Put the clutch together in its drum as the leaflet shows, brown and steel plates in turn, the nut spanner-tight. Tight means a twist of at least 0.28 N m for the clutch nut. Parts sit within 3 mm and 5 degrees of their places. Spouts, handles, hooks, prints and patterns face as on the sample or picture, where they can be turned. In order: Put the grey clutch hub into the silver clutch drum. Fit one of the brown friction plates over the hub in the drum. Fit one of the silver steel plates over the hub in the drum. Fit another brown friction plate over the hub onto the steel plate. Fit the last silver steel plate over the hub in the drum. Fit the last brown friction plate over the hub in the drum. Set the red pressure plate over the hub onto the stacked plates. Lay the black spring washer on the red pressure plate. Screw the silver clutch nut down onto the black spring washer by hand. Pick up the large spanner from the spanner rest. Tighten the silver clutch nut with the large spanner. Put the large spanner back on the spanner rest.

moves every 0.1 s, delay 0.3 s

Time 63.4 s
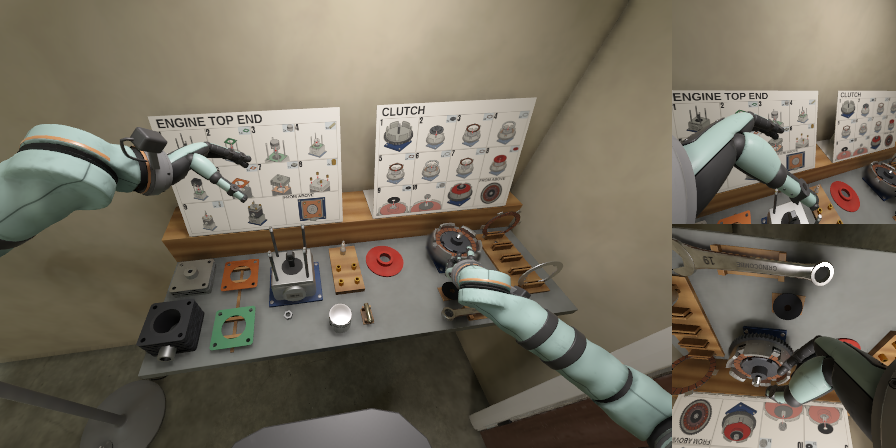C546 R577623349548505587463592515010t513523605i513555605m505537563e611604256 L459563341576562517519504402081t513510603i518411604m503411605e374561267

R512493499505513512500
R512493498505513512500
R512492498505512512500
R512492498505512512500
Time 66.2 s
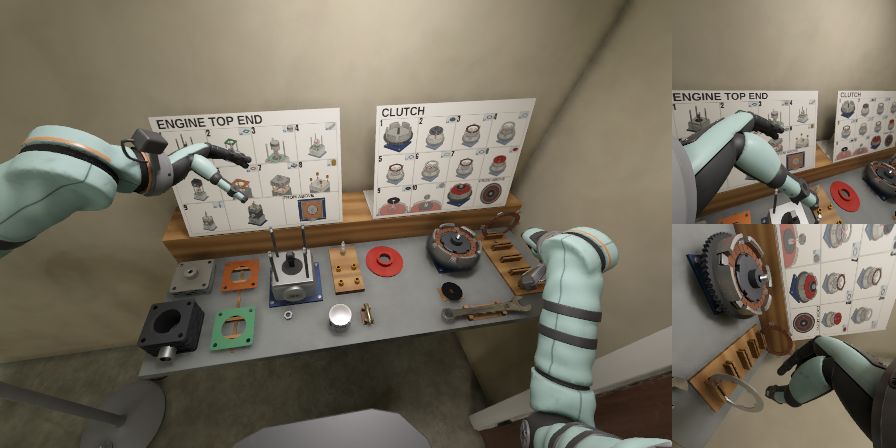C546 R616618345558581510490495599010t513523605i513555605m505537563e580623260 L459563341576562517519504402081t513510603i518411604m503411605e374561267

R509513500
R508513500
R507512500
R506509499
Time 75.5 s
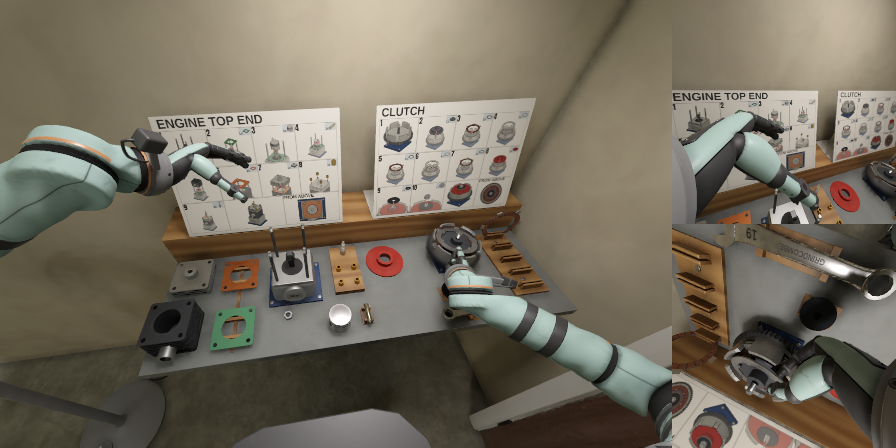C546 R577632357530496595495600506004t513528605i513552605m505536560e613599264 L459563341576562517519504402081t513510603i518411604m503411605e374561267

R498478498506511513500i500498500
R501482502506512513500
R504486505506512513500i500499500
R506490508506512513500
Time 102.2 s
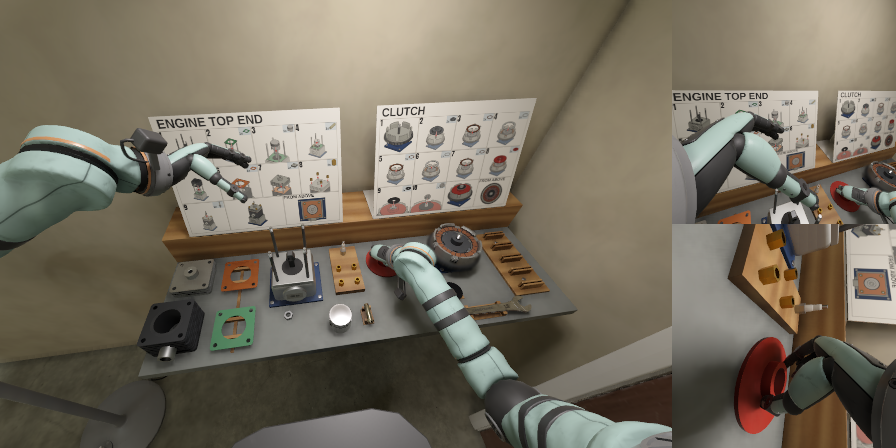C546 R534652367533583546419500558028t513511604i513565605m505537560e570623269 L459563340576562517519504402081t513510603i518411604m503411605e375561266

R504476500m500500497
R510466500
R517459500
R523455501t500513499m500500498
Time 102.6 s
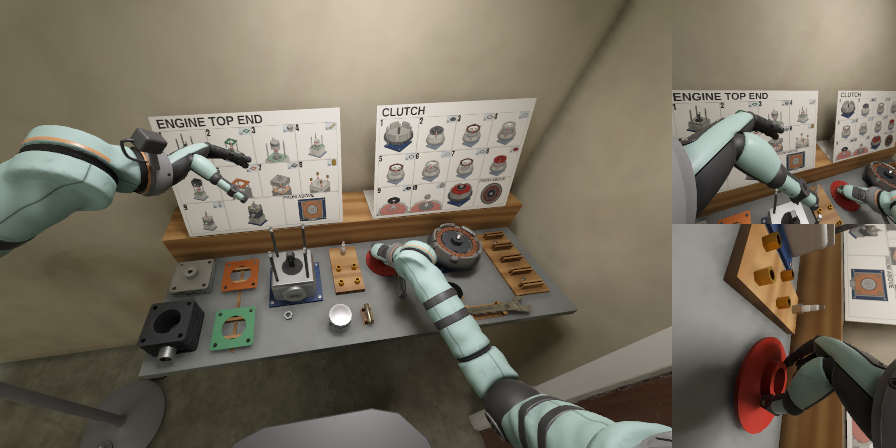C546 R534650367533583546419500558027t513511604i513565605m505537557e570623270 L459563340576562517519504402081t513510603i518411604m503411605e375561266

R530456501
R537461502
R543471502e522489506
R548483502e524490500
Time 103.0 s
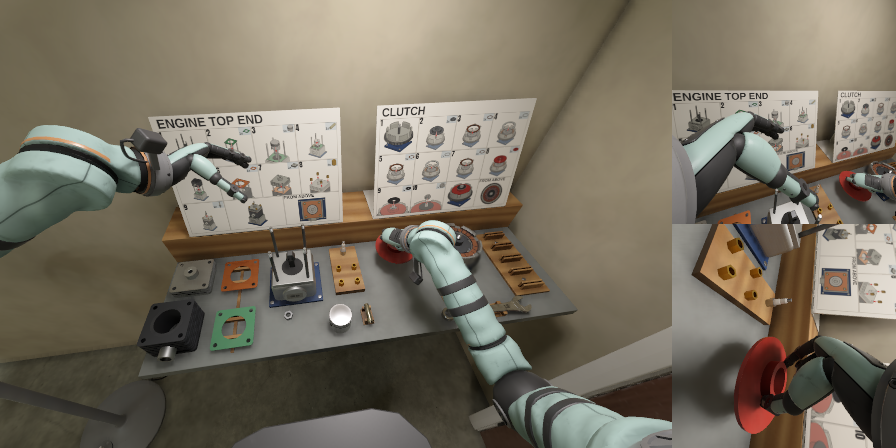C546 R541634367533583546418500558027t513511604i513565605m505537555e575620273 L459563340576562517519504402081t513510603i518411604m503411605e375561266

R551492503e526489497
R553497503499500499500e526489495
R548501502
R538505501
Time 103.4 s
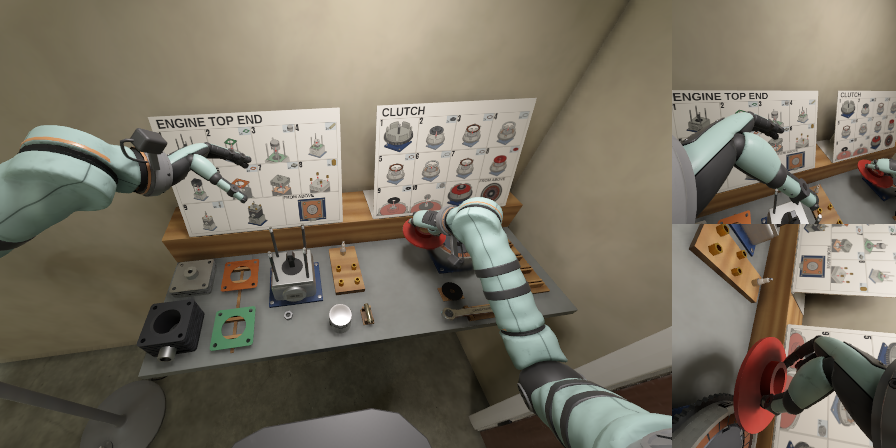C546 R559621369533583546418500558027t513511605i513565605m505537553e586615275 L459563340576562517519504402081t513510603i518411604m503411605e374561266

R525508500
R510512499
R501509499
R499503499
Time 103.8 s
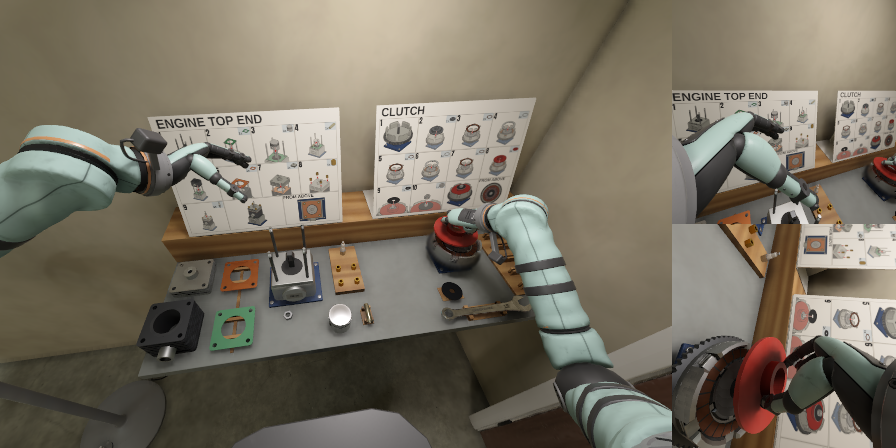C546 R580623370533583545418501557027t513511605i513565605m505537553e595611272 L459563340576562517519504402081t513510603i518411604m503411605e374561266

hold
hold
hold
R499503498
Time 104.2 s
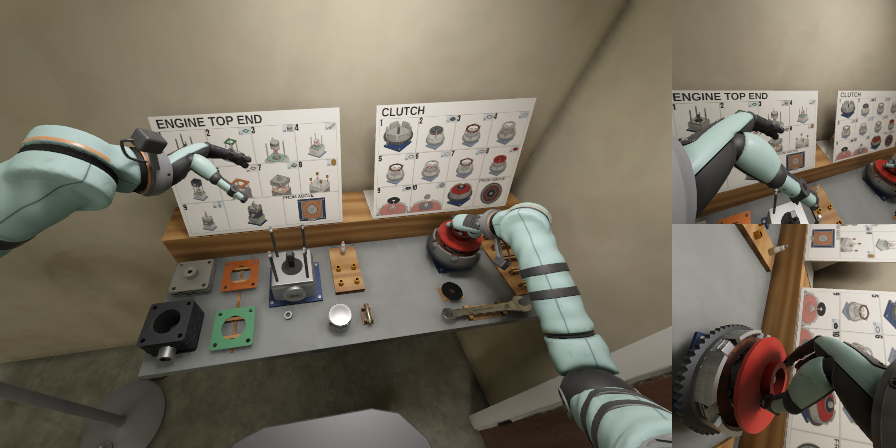C546 R583627370533583545418502558027t513511605i513565605m505537553e596612271 L459563340576562517519504402081t513510603i518411604m503411605e374561266

R499507498500501501500
R499508498
R499507499
R499506499
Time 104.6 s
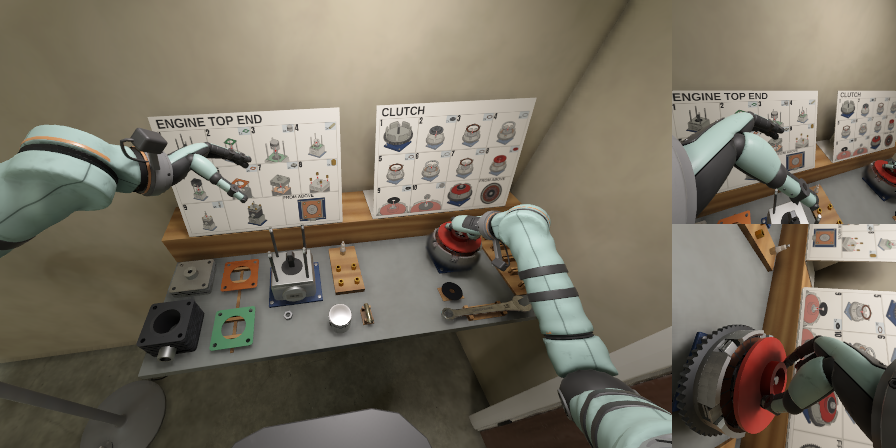C546 R583628370533583545419502558027t513511605i513565605m505537553e595612270 L459563340576562517519504402081t513510603i518411604m503411605e374561266

R500504499t500510499i500490499m500501499
R500502499t500503500i500497500m500501500
Rt500499500i500501500m500499500
Rt500499500m500499501
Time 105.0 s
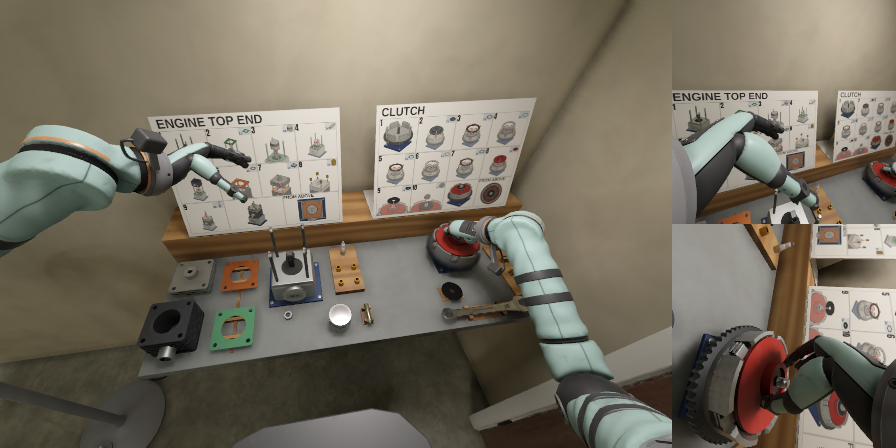C546 R582632370533583544419501558027t513511605i513565605m505537553e594613269 L459563340576562517519504402081t513510603i518411604m503411605e374561266

Rt500498500i500502500
R500498499t500498500i500502500
Rt501494500i501506500m500500501
Rt500496500i500506500m500500504
Ri500504500m500500505
Rm500500505
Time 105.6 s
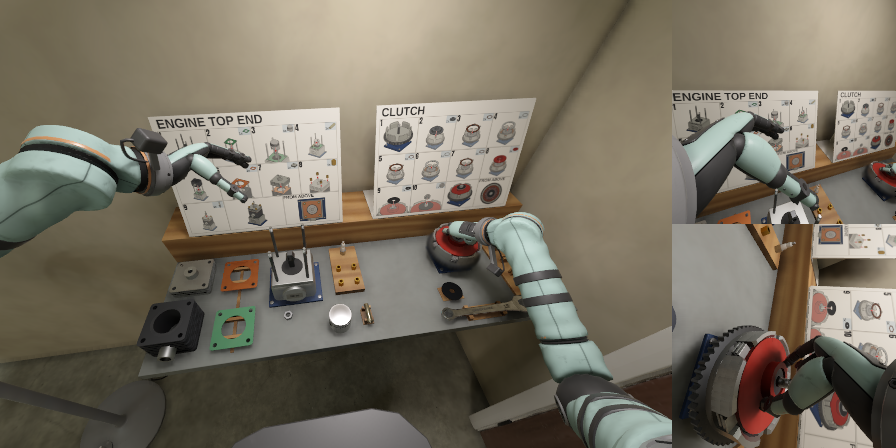C546 R582633370533583544419501558031t512509605i513568605m505537554e594613269 L459563340576562517519504402081t513510603i518411604m503411605e374561266

Rm500500505
hold
hold
R498492497t500501500e498501501
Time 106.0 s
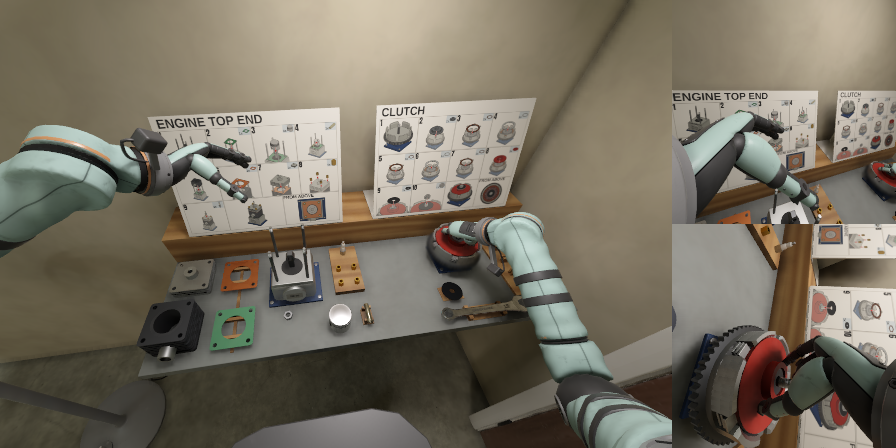C546 R582633370533583544419501558037t513505605i513573605m505536559e594613269 L459563340576562517519504402081t513510603i518411604m503411605e374561266

R496484493500499500500t501498500i500503500
R495480487499498501500
R494481480498497502500t500498500
R493494469497494503500
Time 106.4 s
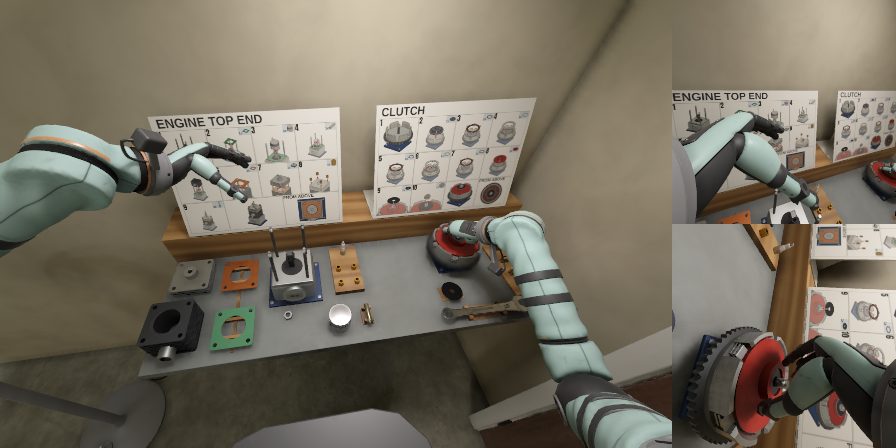C546 R582631369533583545419501558037t512505605i513573605m505536562e594613269 L459563340576562517519504402081t513510603i518411604m503411605e374561266

R492508459495491505500e509504471
R492514455493490505500t500499500e508504467
R492516456493490505500e508502467
R493520461494491505500e504502469
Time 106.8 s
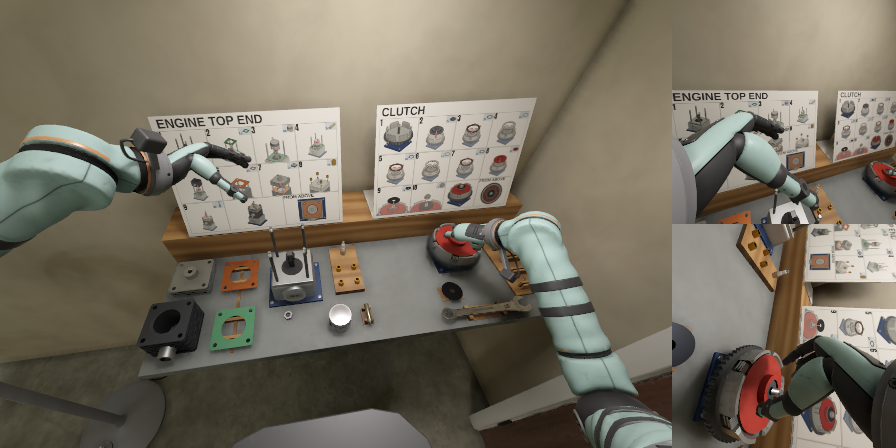C546 R579627359527586544415500552041t513503605i513576605m505536562e598613264 L459563340576562517519504402081t513510603i518411604m503411605e374561266

R495524469495493504500e499504474
R497527483497496503500
R499527495
R501521501
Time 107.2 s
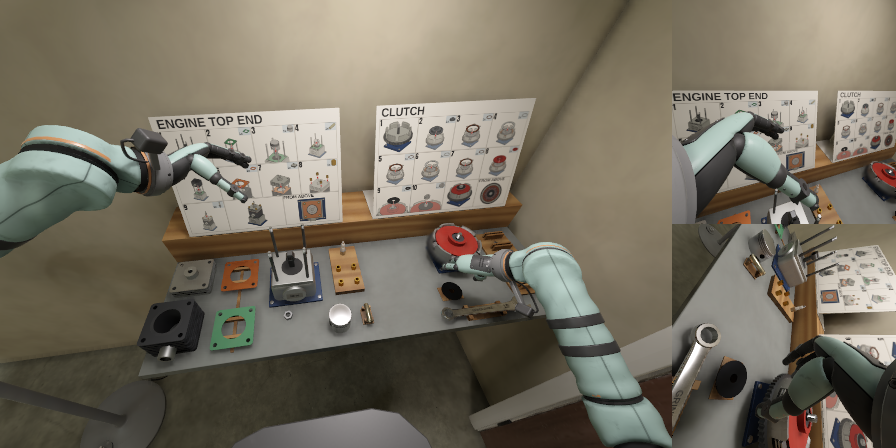C546 R575635341515591539408498540042t513502605i513576605m505536562e601615250 L459563341576562517519504402081t513510603i518411604m503411605e374562267

R501513501
R500505500
hold
hold
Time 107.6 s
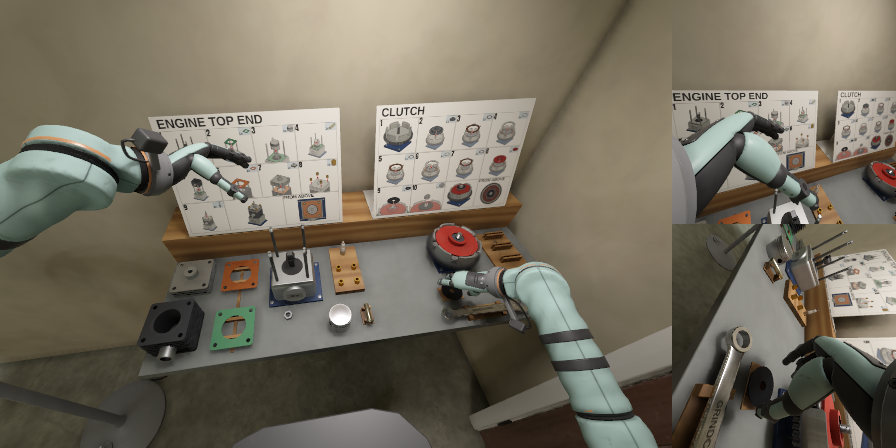C546 R575646339512592537408497538042t513502605i513576605m505536562e598617245 L459563341576562517519504402081t513510603i518411604m503411605e374561267

hold
R501502500
R501506502
R501508503
R501508502
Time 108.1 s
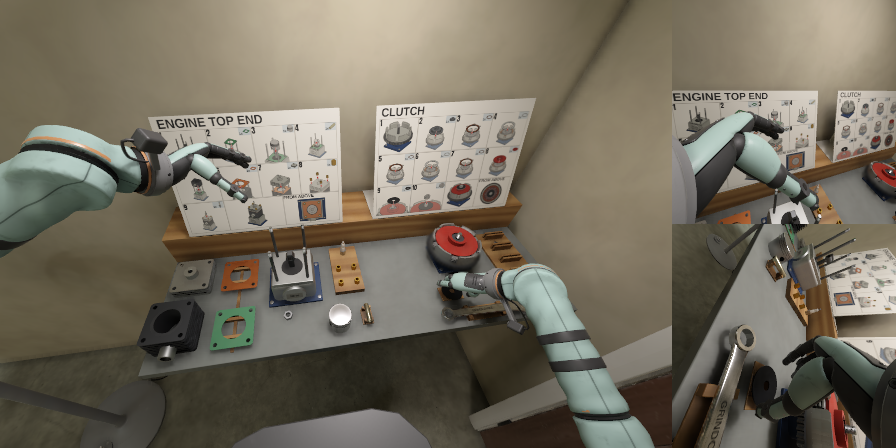C546 R575647339513592537408497538042t513502605i513576605m505536562e597617245 L459563341576562517519504402081t513510603i518411604m503411605e374561267

R502506501
R502504501e495503503
R501502501
hold
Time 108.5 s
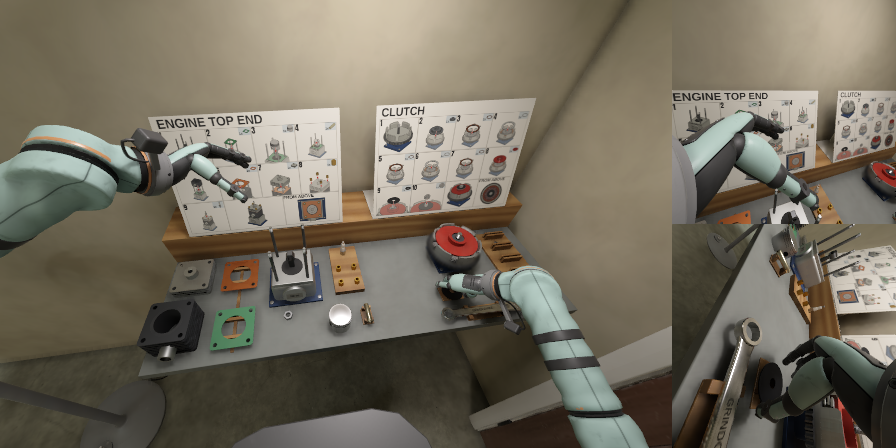C546 R576651340512592537408497538042t513502605i513576605m505536562e596618246 L459563341576562517519504402081t513510603i518411604m503411605e374561267

hold
hold
Rt500504500i500495500
hold
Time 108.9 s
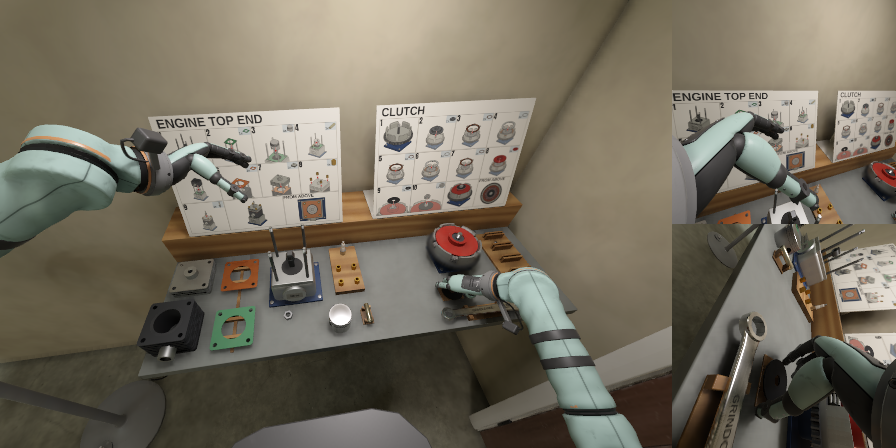C546 R576652341513592537408497538042t513502605i513576605m505536562e595619246 L459563341576562517519504402081t513510603i518411604m503411605e374561267

hold
Rt500503500i500495500
Rt500503500i500495500
Rt500503500i500499500
Rt500502500i500497500
Rm500500498
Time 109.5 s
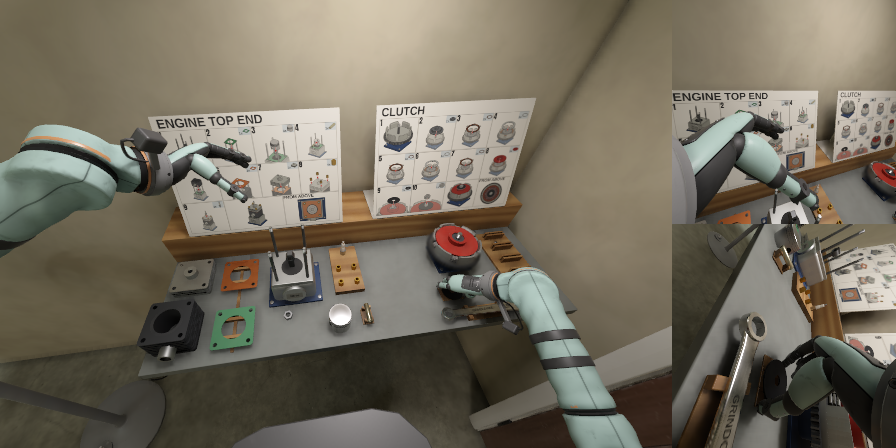C546 R576652341513592537408497538036t513505605i513571605m505536562e595619246 L459563341576562517519504402081t513510603i518411604m503411605e374561267

Rt500502500i500496500
Rt500503500m500500498
hold
Rm500500498
hold
R500495499
R500489499
R500481499
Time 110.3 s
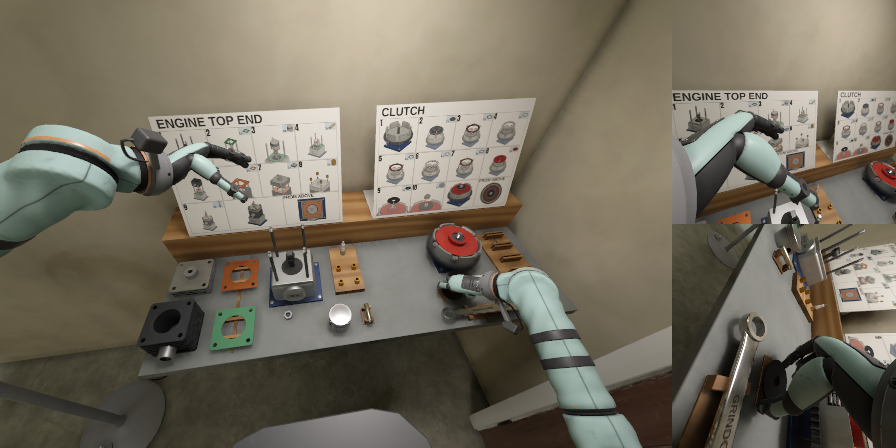C546 R576652341513592537408497538034t513506605i513569605m505536559e595619246 L459563341576562517519504402081t513510603i518411604m503411605e374561267

R500472500
R501463503
R502456505e517486515
R503457512e515485522
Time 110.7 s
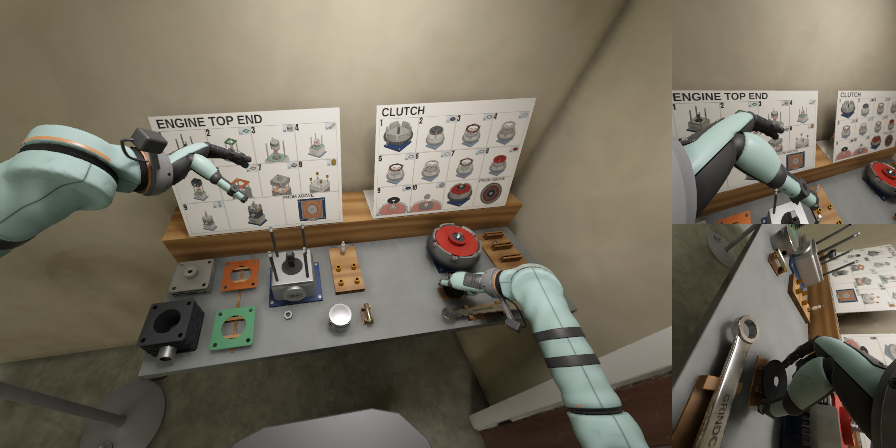C546 R576649341513592537408497538034t513506605i513569605m505536558e597618247 L459563341576562517519504402081t513510603i518411604m503411605e374561267

R505463522e513484531
R507474531e507485536
R509487539500500500500e498488539
R510495541e492490539
